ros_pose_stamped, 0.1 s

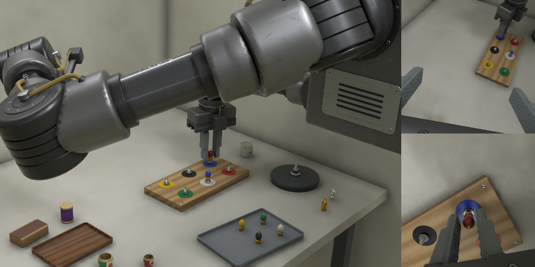R 581 -150 48, 0 0 -100, -33 -94 0, 21. L 590 198 242, 28 -74 -61, -96 -26 -11, 110. Base. Camera -351 988 771, 59 -69 -42, -75 -66 3
right_pose: {position: {x: 0.5808, y: -0.1501, z: 0.0477}, orientation: {x: -0.986, y: 0.169, z: 0.002, w: 0.002}}
right_gripper: {position: 0.0211}
left_pose: {position: {x: 0.5899, y: 0.1981, z: 0.2418}, orientation: {x: 0.699, y: -0.563, z: 0.380, w: 0.226}}
left_gripper: {position: 0.1100}
base: {forward: 0.0000, left: 0.0000, turn_left: 0.000}

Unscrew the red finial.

right_pose: {position: {x: 0.5799, y: -0.1498, z: 0.0475}, orientation: {x: -0.908, y: 0.419, z: 0.001, w: -0.002}}
left_pose: {position: {x: 0.5895, y: 0.1984, z: 0.2422}, orientation: {x: 0.699, y: -0.563, z: 0.380, w: 0.225}}
base: {forward: -0.0001, left: 0.0000, turn_left: 0.000}
